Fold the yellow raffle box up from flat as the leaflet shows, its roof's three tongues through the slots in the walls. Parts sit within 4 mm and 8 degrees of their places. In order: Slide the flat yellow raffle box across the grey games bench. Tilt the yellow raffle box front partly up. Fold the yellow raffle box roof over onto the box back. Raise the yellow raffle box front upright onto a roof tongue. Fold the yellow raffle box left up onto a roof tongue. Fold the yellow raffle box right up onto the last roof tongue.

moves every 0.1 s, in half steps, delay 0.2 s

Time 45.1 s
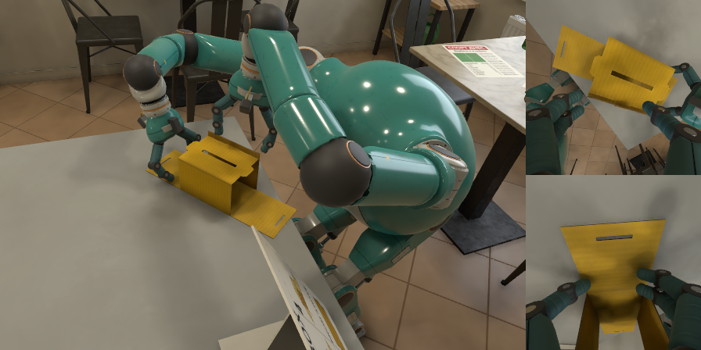C541 R465657430531594485554495584060t500461637i512538639m488538639e456621511 L501625420489599503404488524080t500549646i512451647m488452647e531588353

L539498434497518496500t500496497i500512486m500512486e551508446
L540502436497520496500t500493492i500511490m500510490e556506450
L540508436499520496500t500491489i500511495m500511495e566504450
L540516436500518498500t500488487e569510451
L538526440497516496500t500490490e561522455
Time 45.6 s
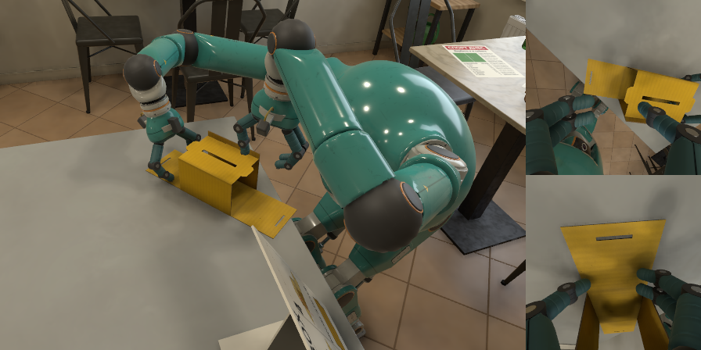C541 R465657430531594485554495584060t500461637i512538638m488538639e456620511 L512624402492600504409491541054t500541641i512470632m488470632e544591338

L530542450497514496500t500492495
L520558464500512498500t500495498
L509568482t500495500i500501500
L499576496t500506503i500502499m500502499
L492578501t500497500i500501500m500501500
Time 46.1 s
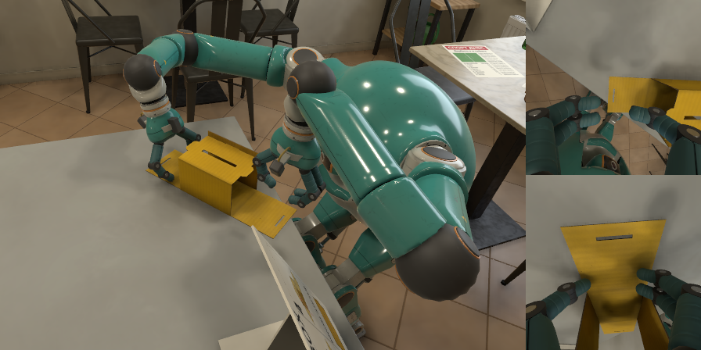C541 R465657430531594485554495584060t500461637i512538638m488538639e456621511 L520635389494600504415492553034t500528629i512476631m488476631e559597326

L490574504e493528495
L491564506e491522497
L490550504
L492534501t500499500
Ri500499502 L496522501
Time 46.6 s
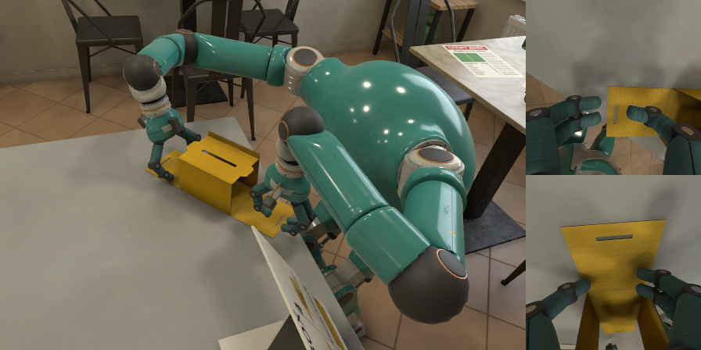C541 R465657430531594485554496584060t500461637i512538638m488538639e456620511 L519655390494600504415493553030t500525629i512477631m488477630e559606323

L498510500
hold
L498500500
hold
L498502500
L498508498
L495516497500502498500
